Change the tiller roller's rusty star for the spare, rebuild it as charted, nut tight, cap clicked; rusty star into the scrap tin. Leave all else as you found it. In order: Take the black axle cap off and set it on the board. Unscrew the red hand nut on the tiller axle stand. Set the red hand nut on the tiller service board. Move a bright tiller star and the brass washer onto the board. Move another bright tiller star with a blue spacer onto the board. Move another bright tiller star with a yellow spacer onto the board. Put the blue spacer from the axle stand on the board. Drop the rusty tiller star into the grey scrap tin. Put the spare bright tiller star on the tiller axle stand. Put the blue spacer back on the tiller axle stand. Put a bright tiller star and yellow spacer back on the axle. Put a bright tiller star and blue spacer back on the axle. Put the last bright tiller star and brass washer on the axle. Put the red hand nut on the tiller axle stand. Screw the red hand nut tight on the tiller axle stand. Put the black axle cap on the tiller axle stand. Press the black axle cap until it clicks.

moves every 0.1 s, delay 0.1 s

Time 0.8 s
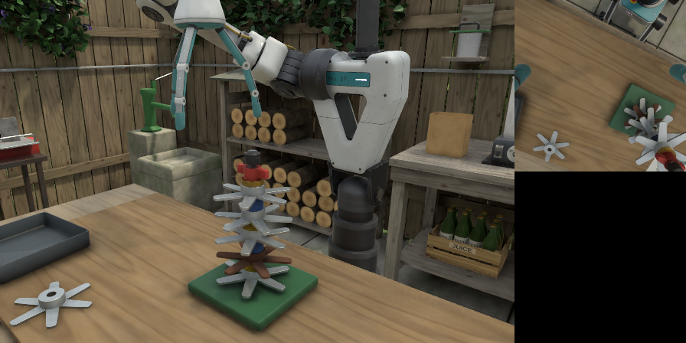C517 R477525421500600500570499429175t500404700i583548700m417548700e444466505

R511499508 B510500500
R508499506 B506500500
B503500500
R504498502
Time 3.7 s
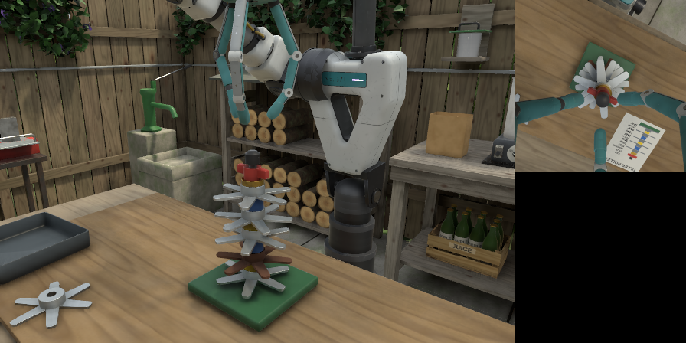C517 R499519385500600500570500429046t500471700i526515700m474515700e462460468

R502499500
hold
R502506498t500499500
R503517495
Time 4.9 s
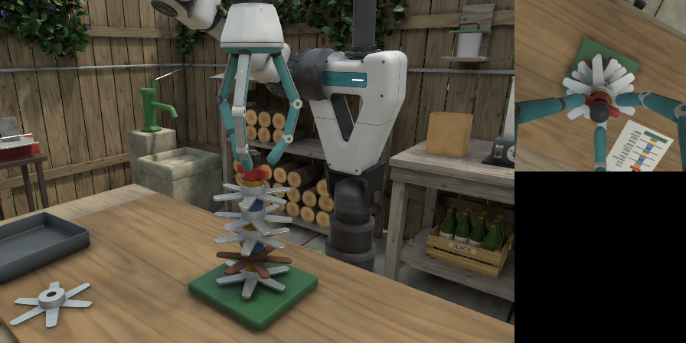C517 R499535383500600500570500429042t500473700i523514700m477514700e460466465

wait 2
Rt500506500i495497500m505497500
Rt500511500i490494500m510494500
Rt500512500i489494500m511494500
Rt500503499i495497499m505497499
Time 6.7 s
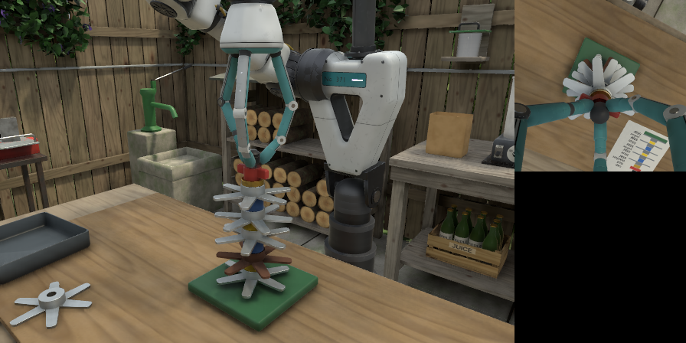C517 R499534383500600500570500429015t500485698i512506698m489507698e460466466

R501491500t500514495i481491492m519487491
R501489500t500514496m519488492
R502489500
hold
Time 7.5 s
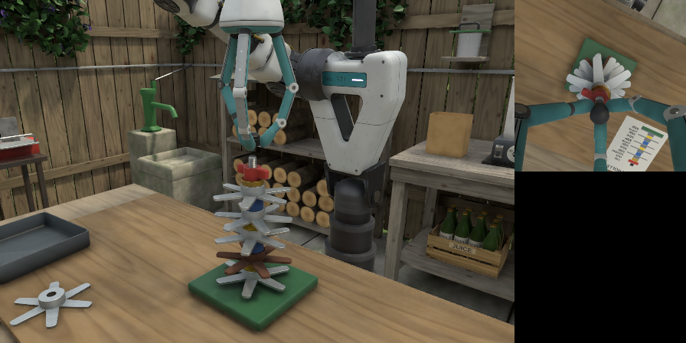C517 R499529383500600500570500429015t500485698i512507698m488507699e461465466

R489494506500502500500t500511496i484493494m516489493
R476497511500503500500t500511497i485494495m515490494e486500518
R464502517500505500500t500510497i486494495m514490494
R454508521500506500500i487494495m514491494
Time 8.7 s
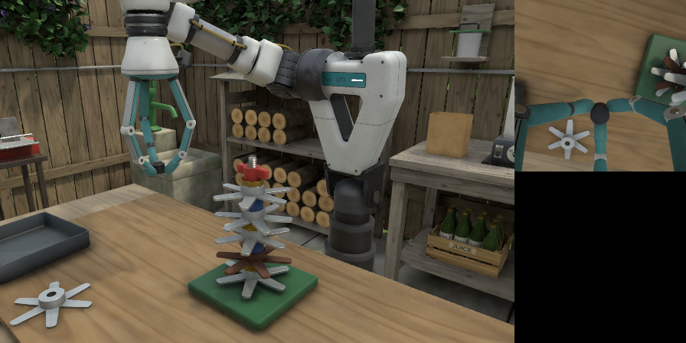C517 R459546401500600500552500414016t500485698i512508699m488507699e440474490

R465545516500510501500e485522520
R465546516500510501500
R465546516500509501500
R468548515500509500500
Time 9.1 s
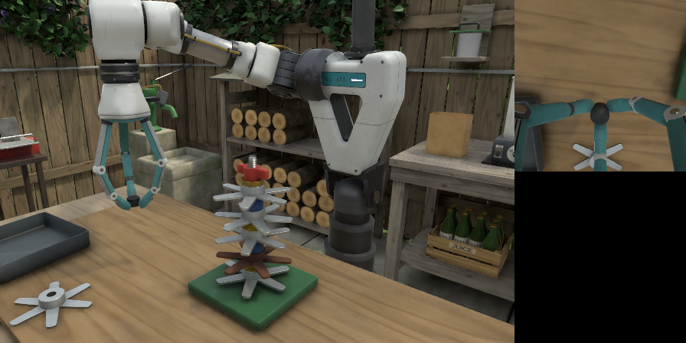C517 R447561406500600500542500409016t500485698i512508699m488507699e435482497

R473549513500508500500e489526512
R482547508e493522506
R491541504
R498530501500501501500
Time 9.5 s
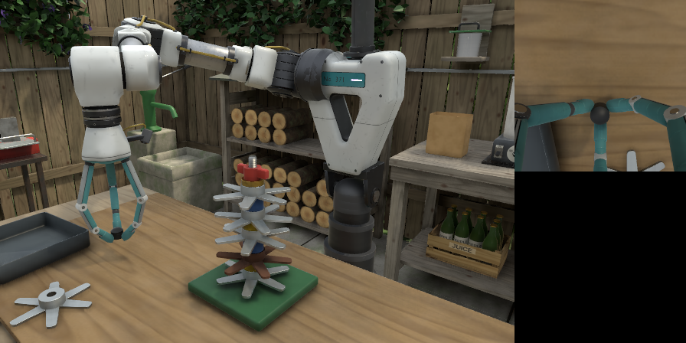C517 R436579410501600500533500405016t500485698i512508699m488507699e431491501

R501520501
R502509500
hold
Ri487494495m514491494
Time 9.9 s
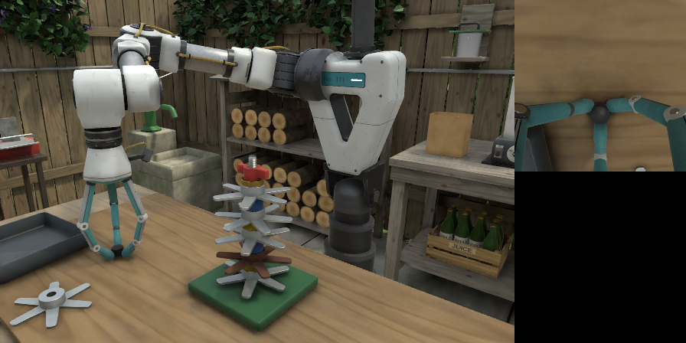C517 R435588411500600500532500405016t500485698i512507698m488507698e430495501

Rt500511497i485493495m516490493
Rt500512496i483492494m519489492
Rt500510497i486494495m515491494
R501501500t500503499i495498498m505497498
Rt500499500i501500500m499500500
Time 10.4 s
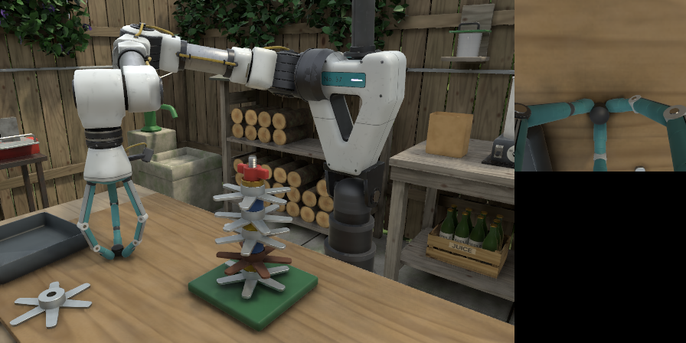C517 R435588411500600500532500405016t500485698i512507698m488507698e430496501

Rt500499500i501501500m499501500
Rt500498500i502501500m498501500
Rt500497500i502502500m498501500
R502498500t500493501i507504501m494503501
R502487500t500485501i514508501m487508501
R503472500t500482501i517509501m484509501
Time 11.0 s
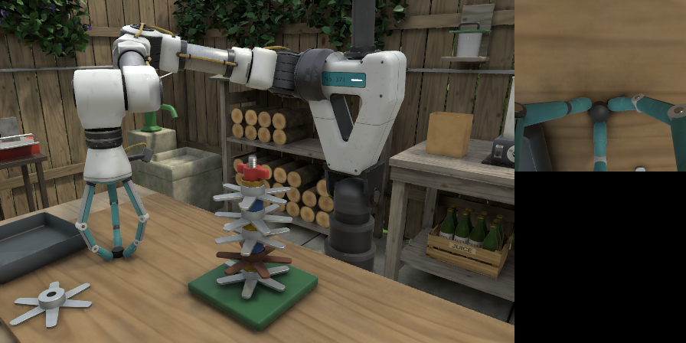C517 R435588411500600500532500405027t500479699i517510698m483510698e430496501

R508456497t500491501i509505501m491505501
R515447495t500499500i502501500m498501500e507474498
R525445490t500503500i498499500
R532447487i498499500m502499500
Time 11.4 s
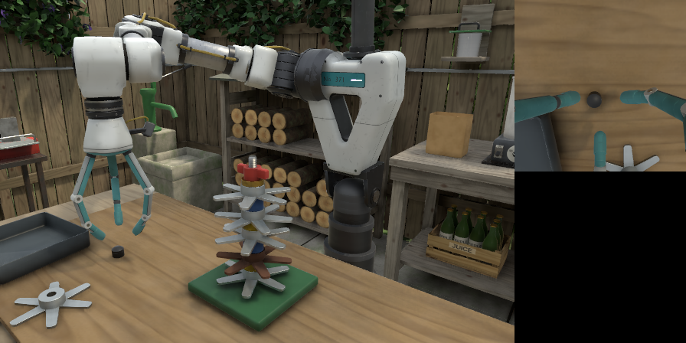C517 R438573410500600500532500405053t500467700i529517699m471516699e431490501

R536450485
R536451485e514474484
R536451485
R536450485
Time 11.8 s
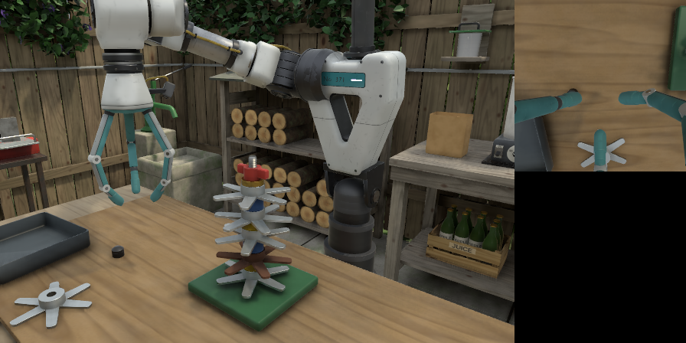C517 R450555404500600500532500405050t500468699i527516699m473515699e436480496

R537451484
R538453484
R542458483e521478478
R547464481e524478476
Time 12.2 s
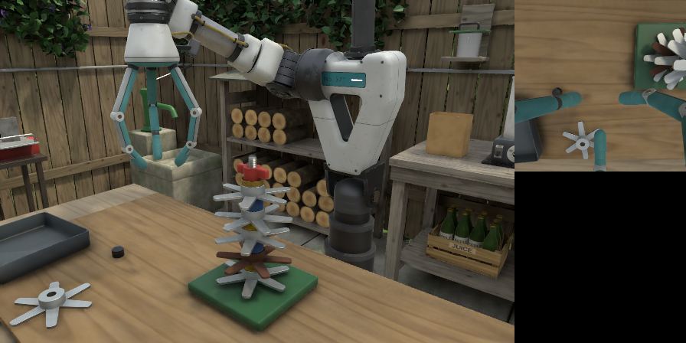C517 R463538399500600500532500405050t500468699i527516699m473515699e442471489

R552474479e525482472
R555483477e525487470
R556492476e526491468
R556498477e526494469
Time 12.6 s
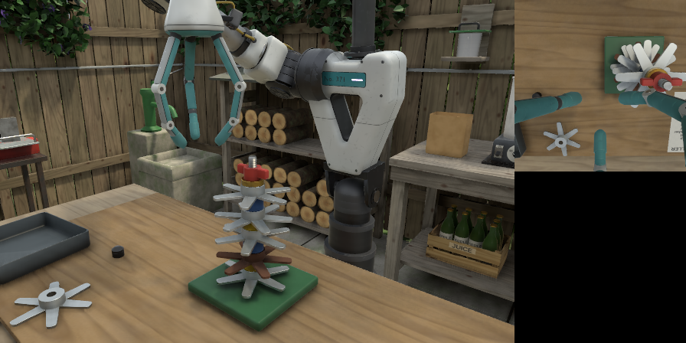C517 R479529392500600500532500405050t500468699i527516699m473515699e452464479

R550501479e523497473
R541501483
R526500490
R513500496
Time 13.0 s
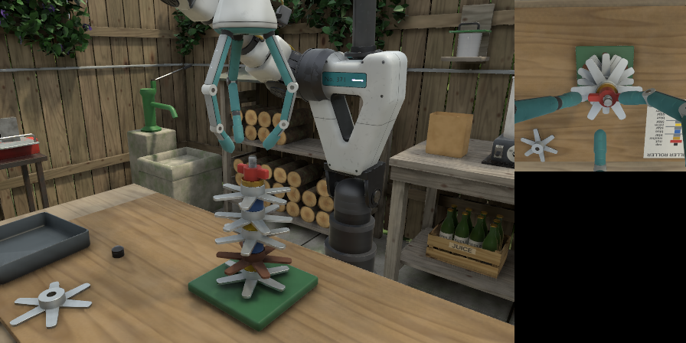C517 R498529384500600500532501405050t500468699i527516699m473515699e461461468

hold
hold
hold
R501509501
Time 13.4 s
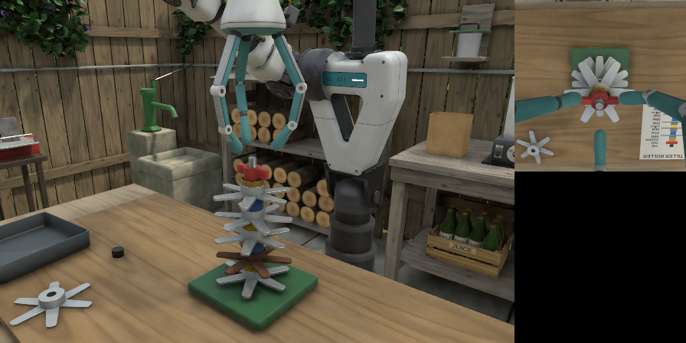C517 R500529383500600500532500405050t500468699i527516699m473515699e462461467

R501518501
R500523501
R500520500
R501516500
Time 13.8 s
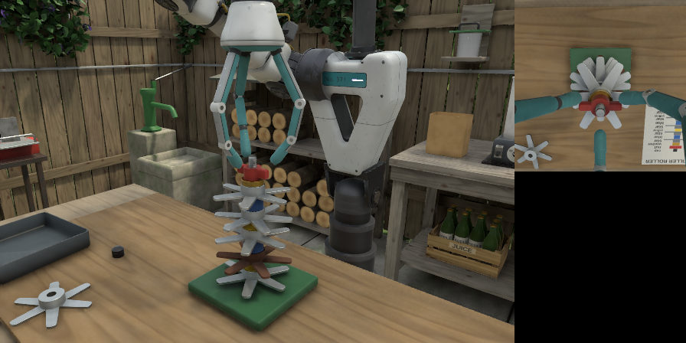C517 R499535383500600500532500405050t500468699i527516699m473515699e461464467

R502513500e498504499
R502508500
hold
hold
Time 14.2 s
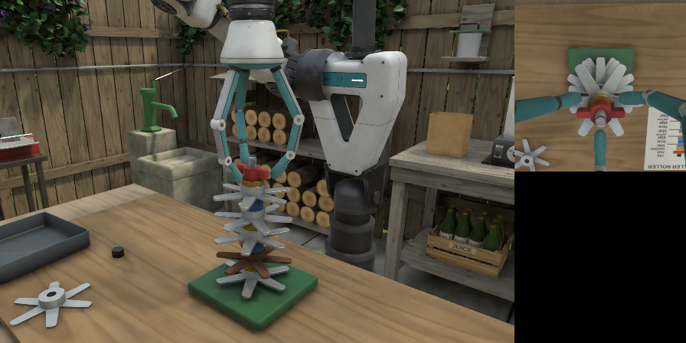C517 R499540383500600500532500405050t500468699i527516699m473515699e460465466

R501499500
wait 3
Rt500505500i495497500m505497500
Rt500511500i491495500m510495500
Rt500512500i490494500m510494500
Rt500512500i490494500m510494500
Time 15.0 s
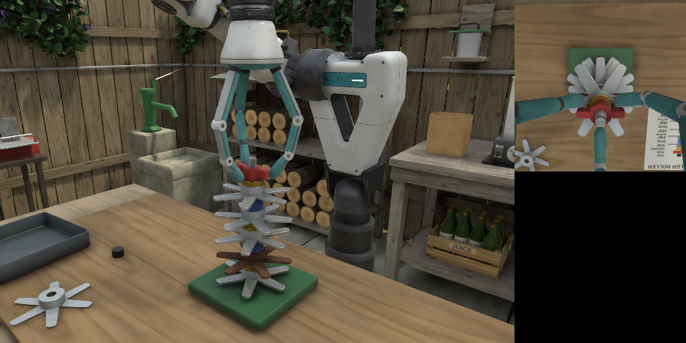C517 R499540383500600500532500405039t500474699i523513699m478513699e460465466

Rt500503499i496498499m504498499
Rt500508497i489494496m511494496
Rt500514494i482491492m520489491
Rt500515494i481490492m521488491
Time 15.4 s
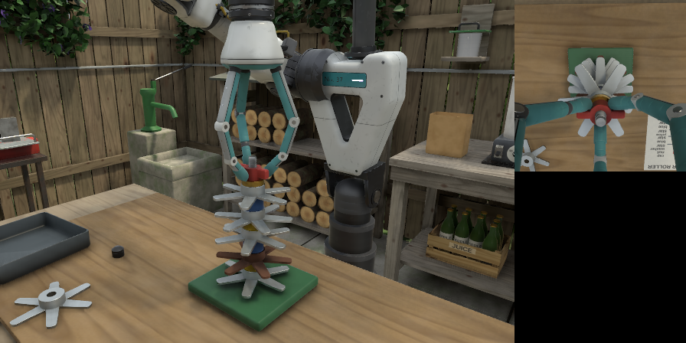C517 R499540383500600500532500405022t500483699i515508699m484509699e460465466

R501498500500494500500t500514495i480491492m522488490
R501498500500482500500t500516495i478489491m525487489
R501498500500469500500t500518493i475487489m528485487
R501498500500459500500t500519493i473487488m530485486e493513497
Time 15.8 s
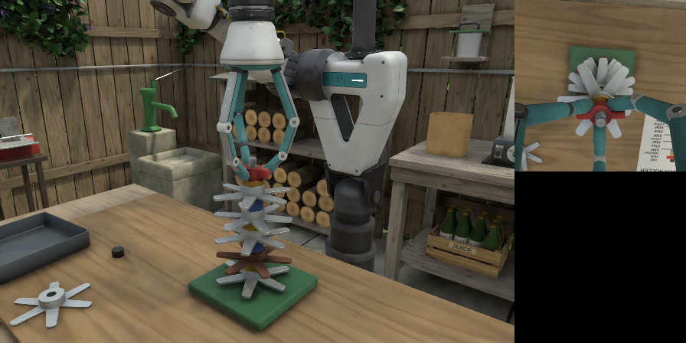C517 R499540384500600500544500410020t500485698i514507698m485508698e459466466

R501498500500451500500
R501498500500443500500t500511497i481492493m521489492
R501498500500440500500t500513496i479490492m524488490e493518495
R501498500500442501500t500511497i482492493m521490492
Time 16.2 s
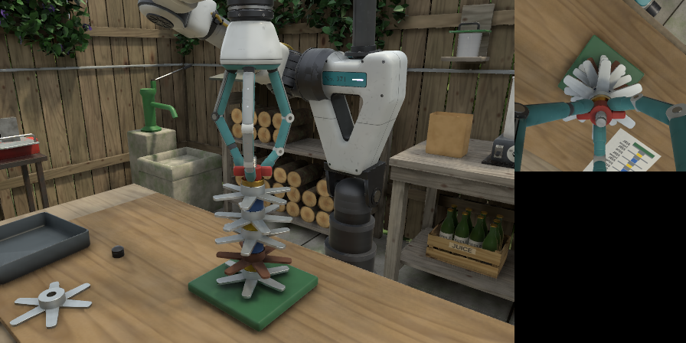C517 R499540384500600500583500444020t500485697i514508698m485508698e456472465

R501498500500454501500
R502498500500473500500i481492493
hold
hold
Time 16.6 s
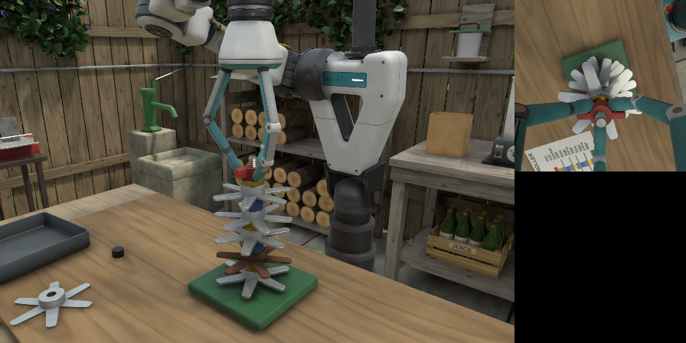C517 R499540383500600500600500501020t500485698i514508698m485508699e455477463

hold
Rt500513495i478491491m525488489
Rt500516494i475489489m528486487
Rt500511497i481493493m522490491
R502497500t500510497
Rm523490491
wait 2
Rt500505498i490496497m512495496
Rt500501500i499500500m500500501
Rt500499500i501500500m499500500
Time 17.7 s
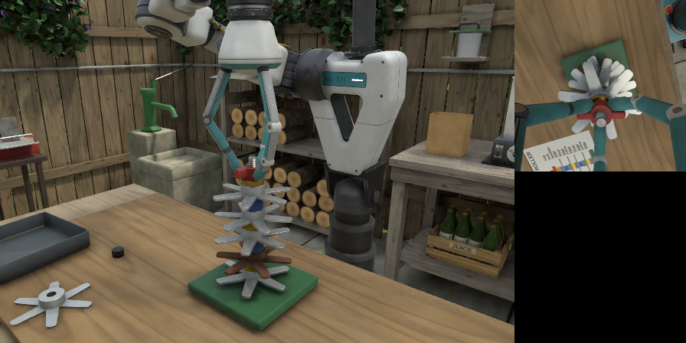C517 R499540383500600500600500501020t500485698i514508698m485508699e455477463

Rt500499500i501501500m499501500
Rt500498500i501501500m499501499
Rt500497500i502502500m498501500
Rt500490501i508506500m493504500
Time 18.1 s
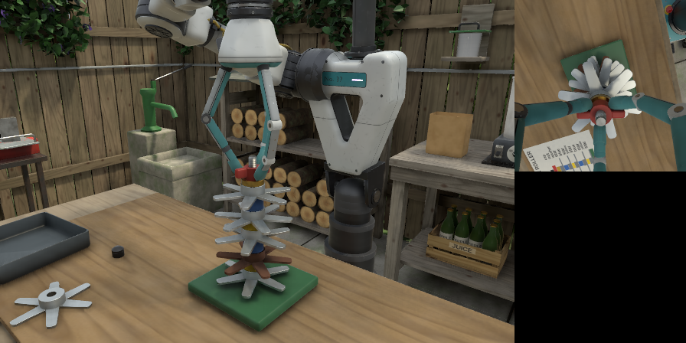C517 R499540383500600500600500501026t500482698i517509699m482510699e455477463

Rt500482500i513508500m488507500
Rt500481500i516509500m485509500
Rt500482500i516509500m485510500
Rt500484501i515509500m485509500
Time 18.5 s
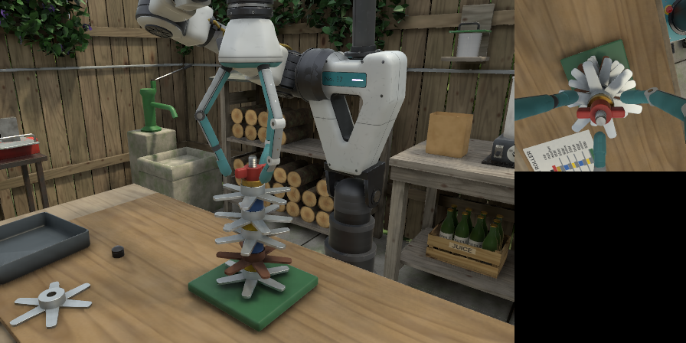C517 R499540383500600500600500501062t500462699i532518699m468518699e455477463

Rt500484501i515509501m485509500
Rt500484500i515509500m485509500
Rt500483500i515509500m485509500
Rt500484500i515509500m485509500
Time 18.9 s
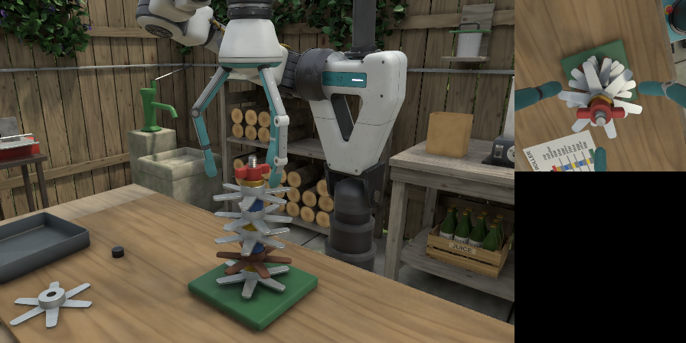C517 R499540383500600500600500501107t500440699i551530700m449530700e455477463

Rt500489500
hold
hold
R508500501
R519501503
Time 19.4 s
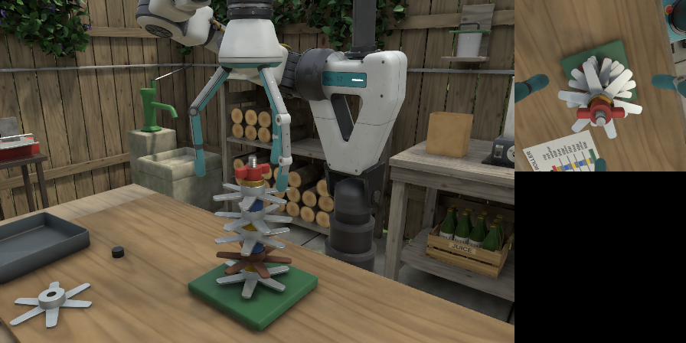C517 R499540383500600500600500501135t500426699i564537700m436537700e455477463

R530501504
R535501504e512494490
R529501496500502501500
R519501483500506500500
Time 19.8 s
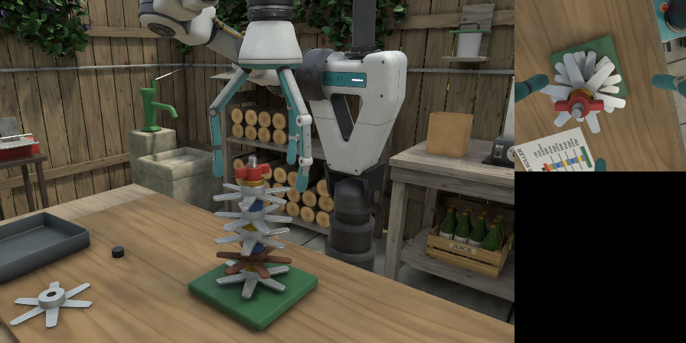C517 R507540385500600500600500501135t500426699i564537700m436537700e457476461

R516499472500510500500
R524499467500513500500
R533499477500515500500t500501500
R537499495500516500500e522490488
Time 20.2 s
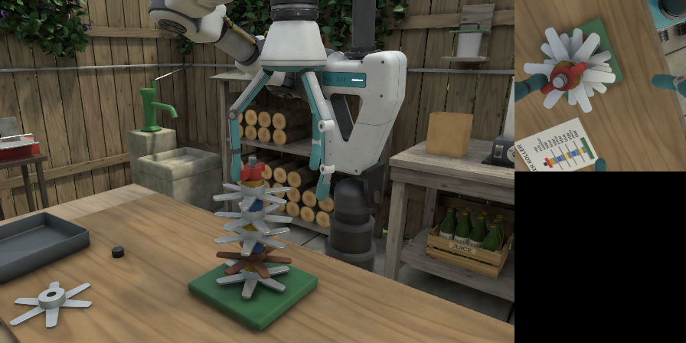C517 R513541378500600500600500493136t500425699i564537700m436537700e465475454

R526498514499516500500t500504501e504489503
R508498527499516500500e489488516
R486498526499516500500t500504501
R467499515500517500500
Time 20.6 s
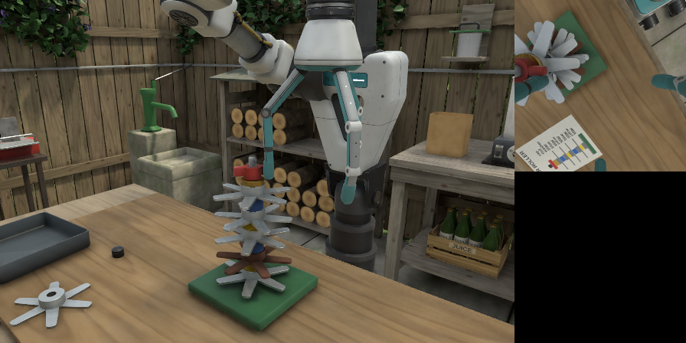C517 R523540377500600500597500474135t500426700i564537700m436537700e469471453

R459499494500517500500
R462499473501517500500t500495499
R478499459500516500500t500494499e516507481
R499499453500516500500t500495499e531505471
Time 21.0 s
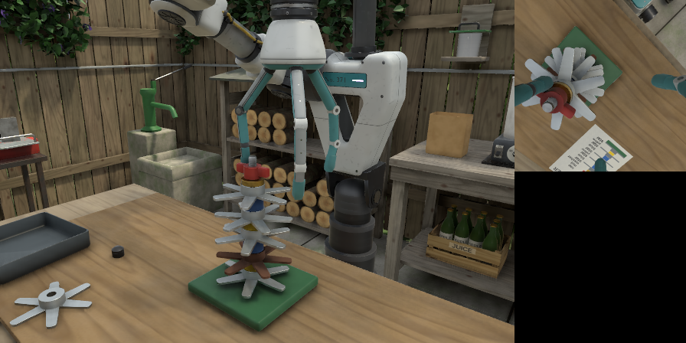C517 R511540379500600500588500452132t500430700i564537700m436537700e464472457

R520499462500515501500t500498499e535502473
R532499480500516501500t500501500e530498480
R531499501499516501500e513492496
R519498521499516500500t500505501e495487511
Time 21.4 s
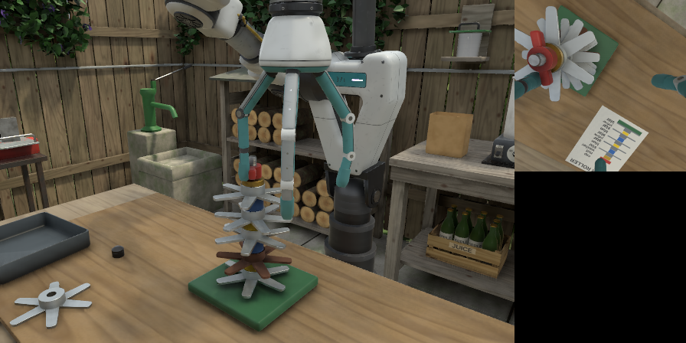C517 R513540365500600501576501435138t500421698i564537700m436537700e475472448

R499498530499516500500t500505501
R476498529500517500500
R460498514500517500500
R453499494500516500500t500496499
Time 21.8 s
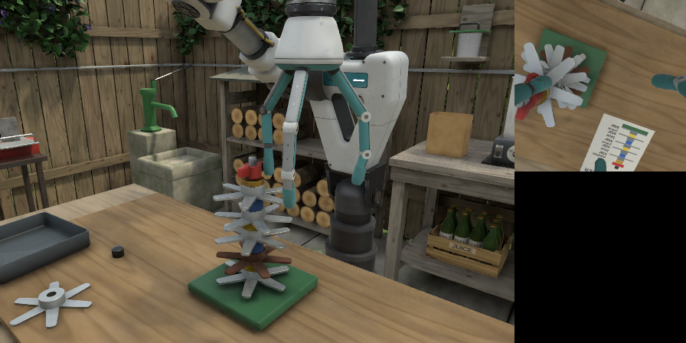C517 R515540373500600500562500421132t500431700i564537700m436537700e471468454

R461499474500516500500t500495499
R478499460500516500500t500495499e521510477
R500499459500516500500
R521499469500516501500
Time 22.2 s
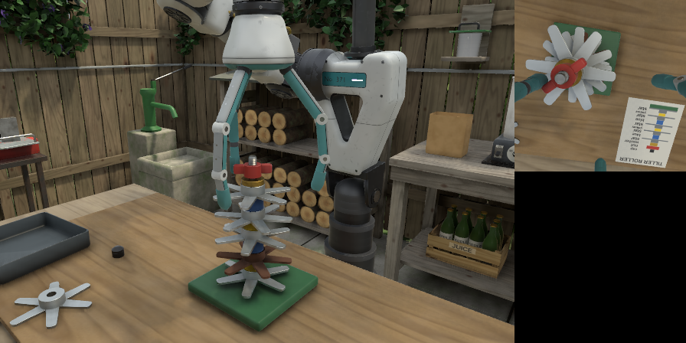C517 R501540369500600500546500411136t500425699i564537700m436537700e470471453

R529498489499516501500t500503501
R527498512499516501500t500504501
R512498529499516501500t500504501e486483519
R492499538500516500500t500501500e474483530
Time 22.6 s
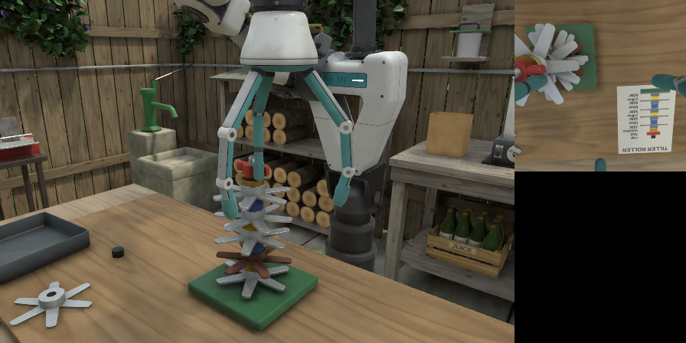C517 R507540360500600500528500404136t500425699i564537700m436537700e478470448

R471498531500517500500
R455499516500517499500t500496500
R453498494500516499500
R462499475501516500500t500496500
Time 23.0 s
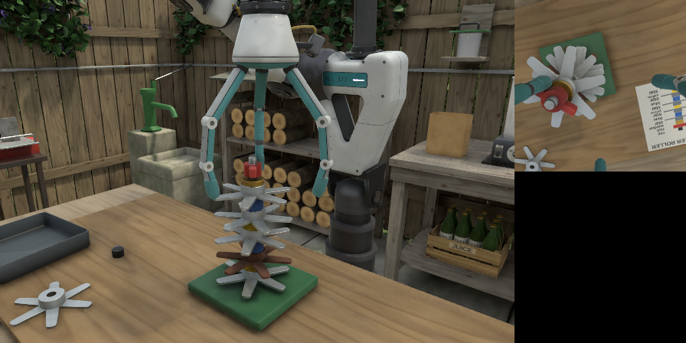C517 R503539370499600499508500400133t500430700i564537700m436537700e469465457

R482499465501516501500e523512475
R505499465500516501500t500501500e532508470
R522499479499515501500t500504500
R530498500499516501500
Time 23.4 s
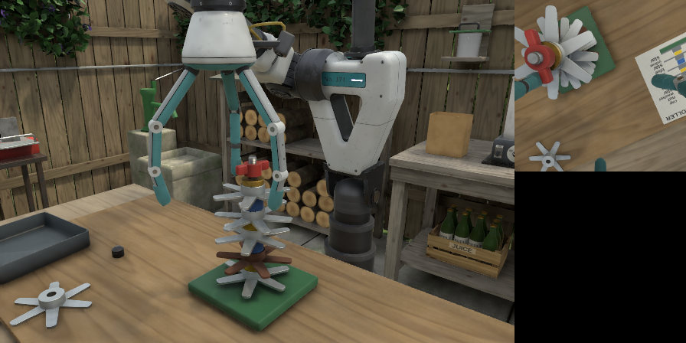C517 R491539363501600501487501401138t500422699i564537700m436537700e474469451

R524498520499516501500t500504500
R510498534500515500500
R495498536500513500500e478484528
R484499529500511499500t500496499e481488524
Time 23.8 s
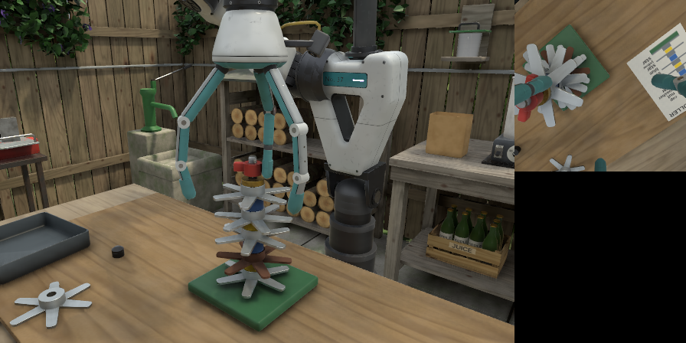C517 R499539364499600500466499406132t500431700i564537700m436537700e474465454

R484499518500508500500t500495499e487494516
Rt500495499
Rt500496500
R500499500
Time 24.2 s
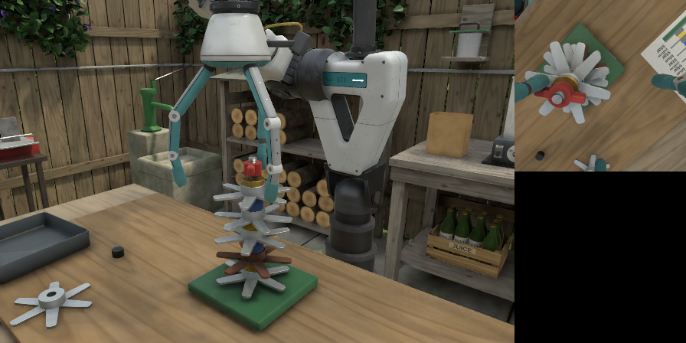C517 R494539372500600499455499410135t500426699i564537700m436537700e469461461

hold
hold
Rt500501500
R502499502500500500500t500503500i498499500m502498500
R507498511500502500500t500509500i494496500m507496500
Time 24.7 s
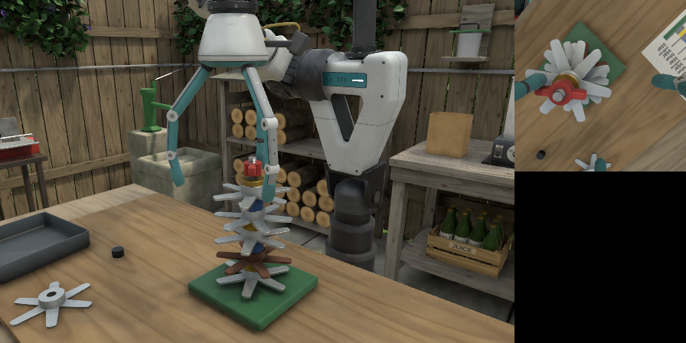C517 R494539372500600500455500410136t500424699i564537700m436537700e469461461

R512497521500504500500t500513500i490494500m510494500
R516497529500505500500t500513500i490494500m510494500
R517497529500505500500t500513500i490494500m510494500e495487518
R513498520t500513500i490494500m510494500
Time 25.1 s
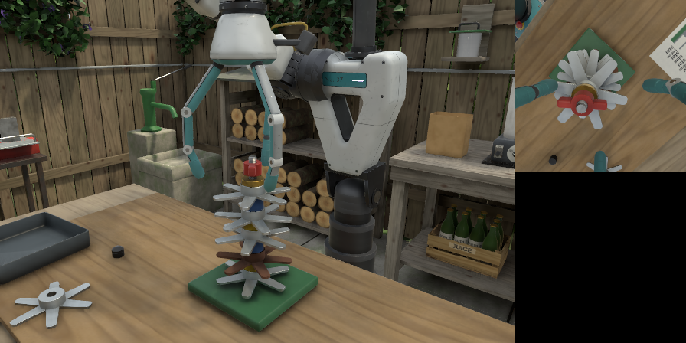C517 R497538380500600500451499413109t500439699i553531700m447530699e467459465

Rt500513500i490494500m511494500
R503499502t500512500i490494500m511494500
Rt500512500i490494500m510494500
Rt500512500i490494500m510494500
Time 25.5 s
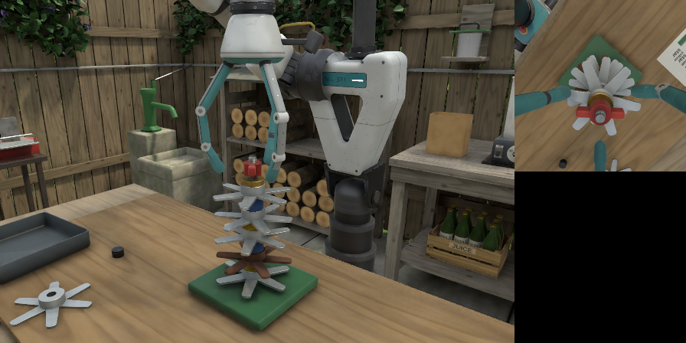C517 R499538383500600500450500414077t500456699i540523700m461523699e466456468

Rt500512500i489494500m510494500
Rt500511500i489494500m510494500
Rt500511500i489494500m510494500
Rt500511500i489494500m511494500
